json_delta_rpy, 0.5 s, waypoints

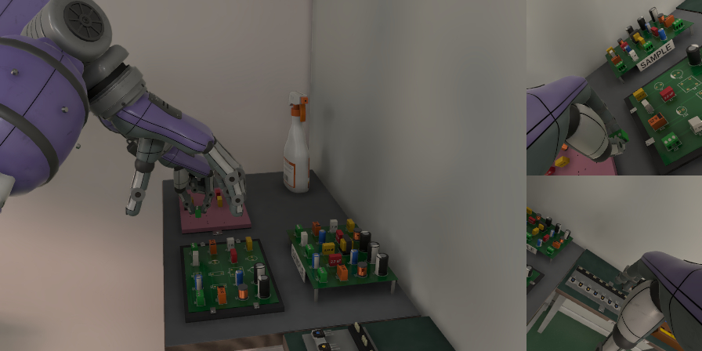R 459 -238 285, 0 0 -100, 100 0 0, 96, tips 15 -12 123, 21 106 124, 4 106 125, -13 107 122. L 480 179 86, 4 1 -100, -100 -3 -4, 0, tips 15 -36 124, 17 -58 125, 7 -45 63, -10 -43 56. Base. Camera 467 -822 546, 14 92 -37, 99 -15 -1

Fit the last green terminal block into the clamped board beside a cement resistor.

{"right": {"position": {"x": 0.0, "y": 0.2, "z": -0.1}, "rotation": {"roll": 0.1, "pitch": 0.0, "yaw": 0.0}}, "left": {"position": {"x": -8.0, "y": -116.9, "z": -5.5}, "rotation": {"roll": -0.4, "pitch": -0.7, "yaw": 0.4}, "thumb": {"thumb_x": 2.0, "thumb_y": -16.9, "thumb_z": -6.5}, "index": {"index_x": 2.1, "index_y": 16.5, "index_z": -6.7}, "middle": {"middle_x": 0.0, "middle_y": -0.1, "middle_z": 0.0}, "ring": {"ring_x": 0.0, "ring_y": 0.0, "ring_z": -0.1}}, "base": {"forward": -0.1, "left": -0.1, "turn_left": 0.0}}
